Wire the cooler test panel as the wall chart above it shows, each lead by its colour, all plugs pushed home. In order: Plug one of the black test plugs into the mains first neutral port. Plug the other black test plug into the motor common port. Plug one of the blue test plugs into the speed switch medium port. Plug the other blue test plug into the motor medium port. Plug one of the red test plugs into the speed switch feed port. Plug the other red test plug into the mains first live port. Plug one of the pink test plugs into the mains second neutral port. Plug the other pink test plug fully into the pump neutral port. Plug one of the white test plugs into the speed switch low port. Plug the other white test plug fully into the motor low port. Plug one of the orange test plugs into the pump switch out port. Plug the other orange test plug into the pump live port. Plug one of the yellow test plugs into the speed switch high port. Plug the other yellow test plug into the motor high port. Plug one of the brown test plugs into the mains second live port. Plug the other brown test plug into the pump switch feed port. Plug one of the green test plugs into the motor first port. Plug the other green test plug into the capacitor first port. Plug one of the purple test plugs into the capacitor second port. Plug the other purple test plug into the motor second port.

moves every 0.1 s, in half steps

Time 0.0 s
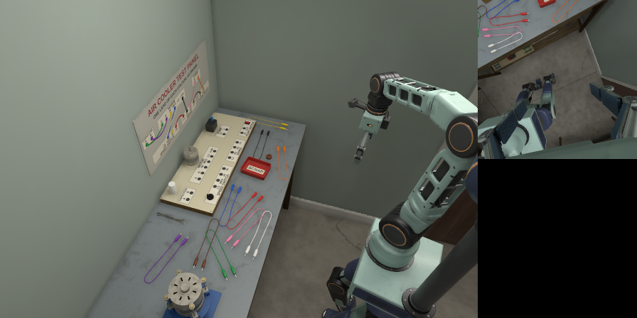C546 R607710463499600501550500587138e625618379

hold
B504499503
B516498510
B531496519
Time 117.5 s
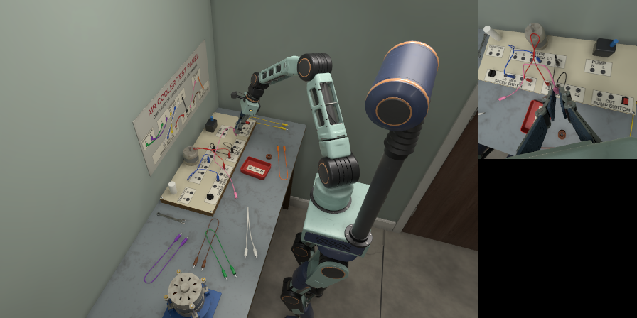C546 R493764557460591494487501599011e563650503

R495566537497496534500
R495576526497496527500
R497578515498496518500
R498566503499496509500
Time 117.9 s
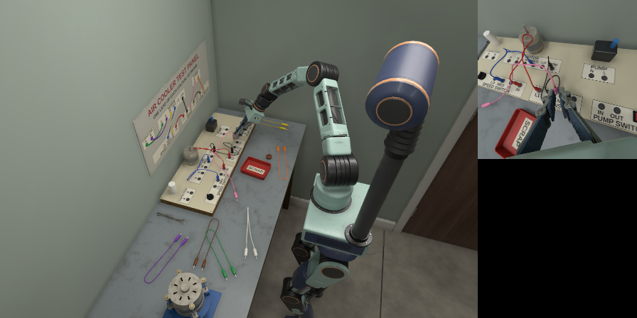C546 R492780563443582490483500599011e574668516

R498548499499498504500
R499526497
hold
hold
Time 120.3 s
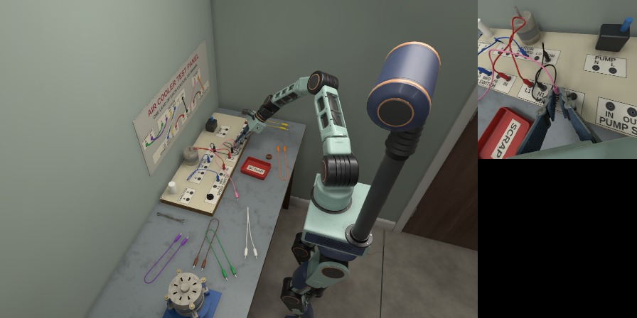C546 R493794564440579489481500598011e576680521

R502526501
hold
R499524502
hold
hold
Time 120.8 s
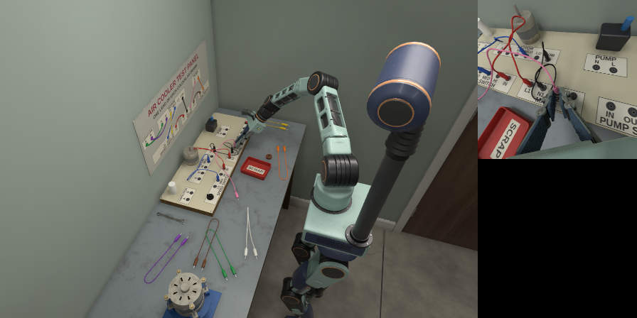C546 R493794564440579489481500598011e576680521

R502520501
R499512502
R497502501
R497498501
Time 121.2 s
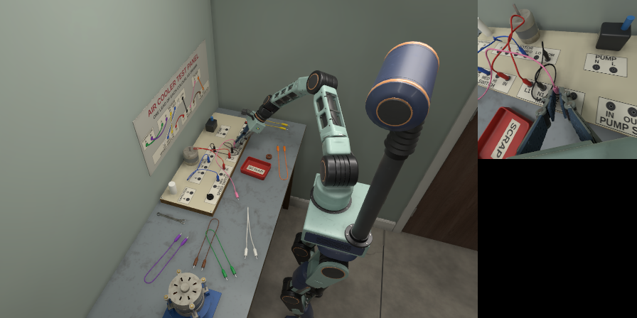C546 R493794564441580489482500598011e576679521

R497494501
hold
hold
R497494501499500502511
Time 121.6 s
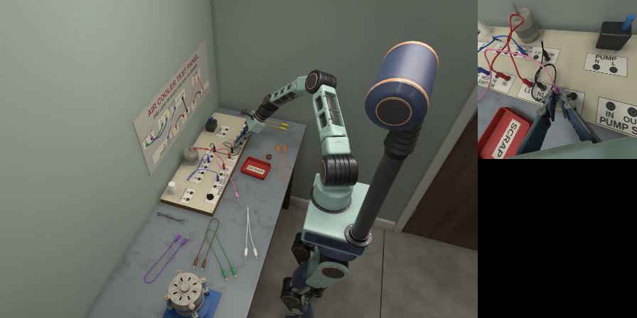C546 R493794564442581489482500598011e575678521

hold
hold
R497494501502500501500
hold
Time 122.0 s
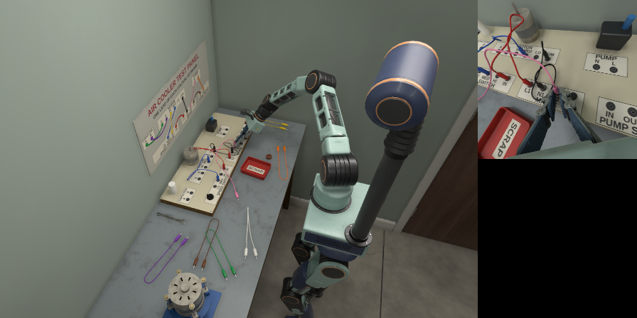C546 R493794564442581489482500598011e574678521

hold
hold
hold
R504490501
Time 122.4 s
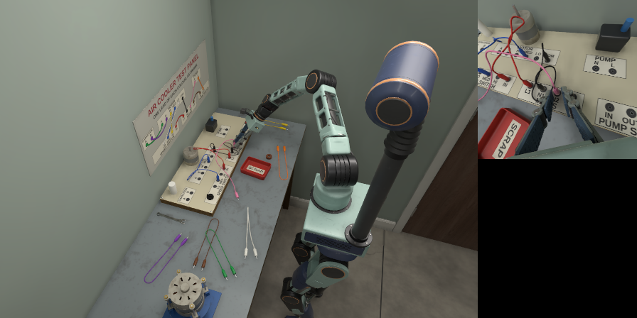C546 R492793564442580489482500598022e574678521

R511466502
R515442503
R518428502
R524424504499502497500
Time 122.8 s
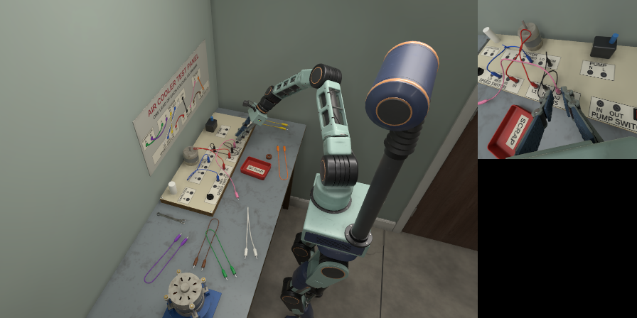C546 R496780565442581490482500598022e577670517

R531426508501508491500
R533438515501514484500
R537462517501520477500
R537476520500524471522
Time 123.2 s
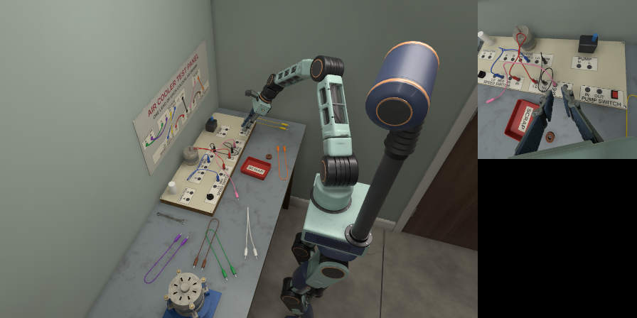C546 R503768568452588497495500600022e575656510

R537480520501524469500
R534480518498524470500
R531484511498524470500
R526488500498524470500
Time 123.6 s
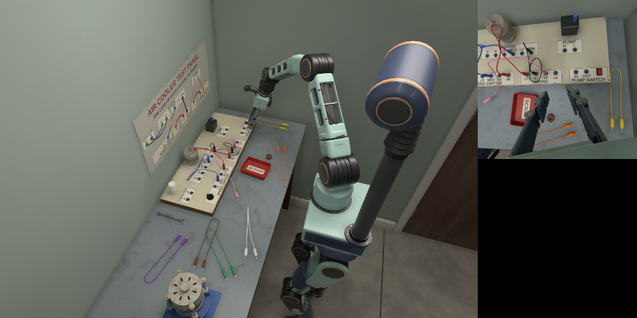C546 R511764571472596503513500599044e564650503

R519492489495526471500
R513498477493526471500
R505502467493526471500
R500506457493526471500
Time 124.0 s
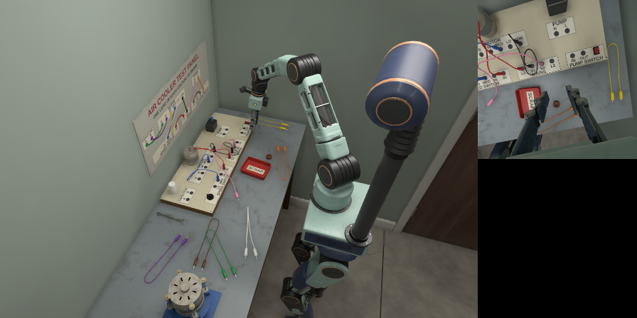C546 R513764565493600502532500595044e552648497

R494508448492526473500
R489514440489526473500
R485518432486526474500
R480520425485526476500
